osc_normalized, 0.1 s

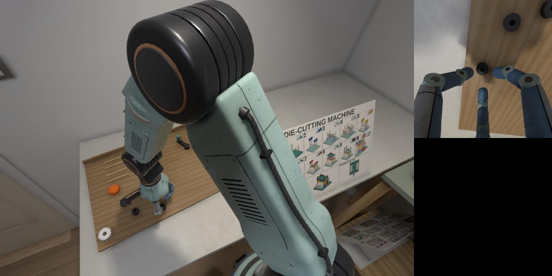R 370 94 63, -1 0 -100, 87 -49 0, 36, tips 0 -26 147, 22 13 147, -23 13 147. Base. Head -39 48. Camera 34 160 721, 52 -42 -74, -63 -78 0

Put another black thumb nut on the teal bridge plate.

[0.004, -0.001, -0.071, 0.000, 0.000, 0.000, 0.50, 0.000, 0.000, 0.000, 0.000, 0.000, 0.000, 0.000, 0.000, 0.000, 0.000, 0.000, 0.000, 0.000, 0.000]
